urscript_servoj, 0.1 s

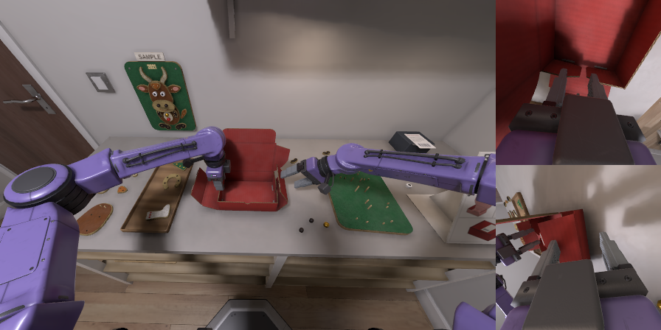R joints 134 50 31 107 -12 -37 19, 533 -163 83, 23 66 -71, -2 -73 -68, 73. L joints 98 34 83 96 -57 -101 1, 530 104 71, 9 -1 -100, -100 3 -9, 40. Torso joints 645. Base. Head 0 45. Camera 130 -1 563, 71 0 -71, 0 -100 0
servoj([2.3325, 0.8778, 0.5344, 1.8631, -0.2121, -0.6534, 0.3353]) # right
rq_move(57) # right
servoj([1.7148, 0.5935, 1.4449, 1.6687, -0.9872, -1.7626, 0.0130]) # left
rq_move(147) # left
set_torso([0.645])
set_base([0.000, 0.000, 0.0000])
set_head([0.0001, 0.7863])

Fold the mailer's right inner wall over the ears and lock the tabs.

servoj([2.2726, 0.7458, 0.5823, 1.8659, -0.2013, -0.5280, 0.3474]) # right
rq_move(71) # right
servoj([1.7045, 0.5936, 1.4415, 1.6648, -0.9939, -1.7561, 0.0060]) # left
rq_move(146) # left
set_base([0.000, 0.000, -0.0002])
